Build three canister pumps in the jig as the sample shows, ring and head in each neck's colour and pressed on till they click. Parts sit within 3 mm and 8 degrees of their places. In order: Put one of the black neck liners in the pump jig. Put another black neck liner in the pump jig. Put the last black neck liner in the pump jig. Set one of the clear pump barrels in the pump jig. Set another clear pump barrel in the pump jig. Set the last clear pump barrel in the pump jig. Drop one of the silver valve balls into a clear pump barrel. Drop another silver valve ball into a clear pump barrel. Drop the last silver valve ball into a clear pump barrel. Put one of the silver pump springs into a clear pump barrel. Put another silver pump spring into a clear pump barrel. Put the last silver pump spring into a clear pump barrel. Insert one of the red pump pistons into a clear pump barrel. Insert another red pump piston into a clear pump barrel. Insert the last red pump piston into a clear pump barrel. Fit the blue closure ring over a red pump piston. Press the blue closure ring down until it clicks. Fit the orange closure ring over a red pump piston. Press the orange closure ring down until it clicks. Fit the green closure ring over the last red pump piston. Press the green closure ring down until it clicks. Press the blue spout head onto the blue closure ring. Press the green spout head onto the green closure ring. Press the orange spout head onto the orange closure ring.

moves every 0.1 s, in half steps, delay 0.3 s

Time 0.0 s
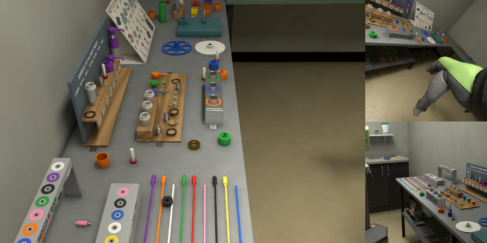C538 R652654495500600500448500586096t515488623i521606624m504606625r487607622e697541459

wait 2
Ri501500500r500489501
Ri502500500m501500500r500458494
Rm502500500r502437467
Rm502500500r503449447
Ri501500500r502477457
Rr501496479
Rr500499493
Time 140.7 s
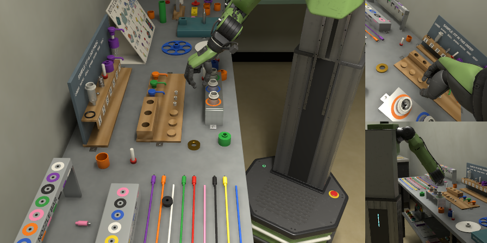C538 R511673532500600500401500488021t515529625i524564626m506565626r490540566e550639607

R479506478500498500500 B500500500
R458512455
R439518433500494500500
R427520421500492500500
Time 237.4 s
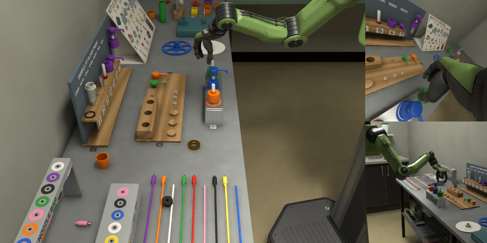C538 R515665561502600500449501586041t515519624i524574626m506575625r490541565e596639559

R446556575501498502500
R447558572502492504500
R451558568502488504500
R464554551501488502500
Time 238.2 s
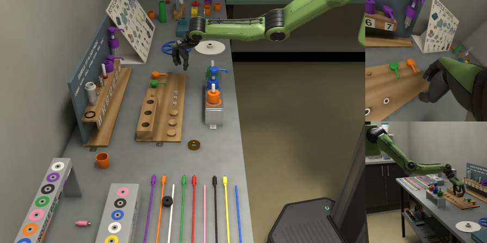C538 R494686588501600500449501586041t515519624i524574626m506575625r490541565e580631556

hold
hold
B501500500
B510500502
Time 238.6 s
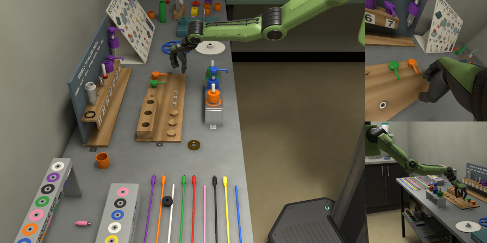C538 R492691591500600500445500583041t515519624i524574626m506575625r490541565e578630555

B525500504
B540500503
B548499499
B548499500
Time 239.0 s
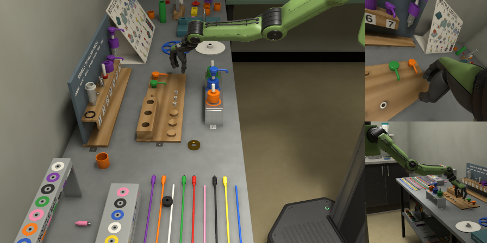C538 R491691590500600500444500583041t515519624i524574626m506575625r490541565e576630555

B539499500
B522499499
hold
hold
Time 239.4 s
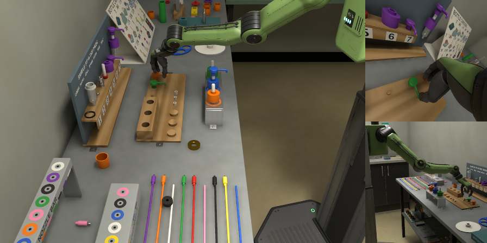C538 R469692582500600500442500582041t515519624i524574626m506575625r490541565e557630549

hold
hold
hold
hold
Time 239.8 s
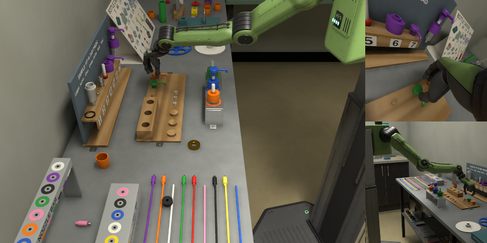C538 R465691582500600500443500582041t515519624i524574626m506575625r490541565e552630548

hold
hold
hold
hold
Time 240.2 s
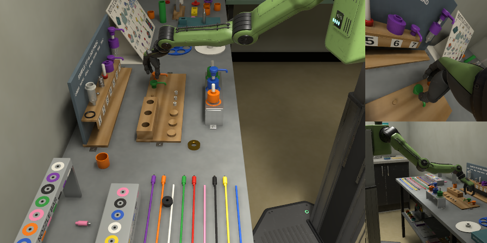C538 R464692581500600500442500582041t515519624i524574626m506575625r490541565e552630548

R496516500500496500500 B500500500
R496526502500492500500
R498522501500492500500
hold
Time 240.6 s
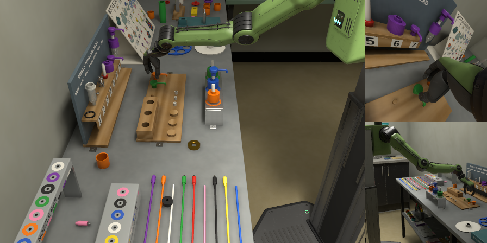C538 R465691581500600500442500582041t515519624i524574626m506575625r490541565e552630548

hold
hold
R500500500
hold
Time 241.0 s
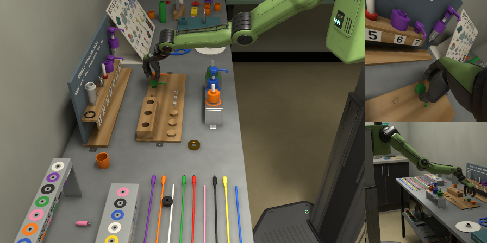C538 R464695581500600500439500579041t515519624i524574626m506575625r490541565e550630547

R500508500500498500500
R502524499500494500500
R504532498500492500500
R502528499500492500500
R502518499
hold
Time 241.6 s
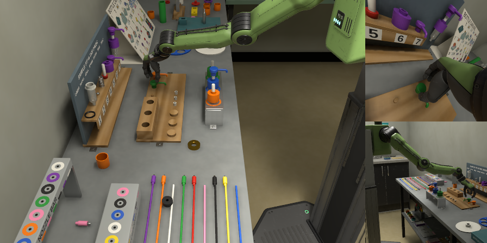C538 R464697581500600500437500578041t515519624i524574626m506575625r490541565e550629546

hold
hold
R500500500t500505500i500494500m500495500
hold
